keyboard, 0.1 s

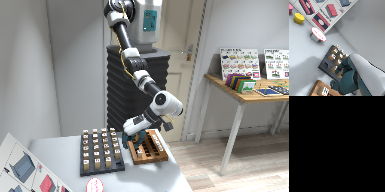R -13 511 653, -8 99 13, -97 -4 -26, 10, tips 15 29 124, 15 66 125, 7 43 74, -10 40 66, -21 39 59. Base. Camera 578, 3 41 91, 100 -7 0

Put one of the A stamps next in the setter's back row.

> a22 r1 s9 k1 x1 thumb 0 -3 1 index -1 3 1 middle -1 0 0 ring 0 0 2
